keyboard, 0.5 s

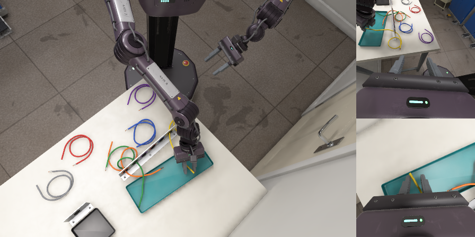R 149 1084 167, 13 82 -56, -97 -1 -24, 26. L 228 948 571, -70 61 -37, -47 0 88, 60. Camera 1136, 9 94 33, 100 -9 0

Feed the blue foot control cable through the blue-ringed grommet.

R> a10 r41 w12 e12
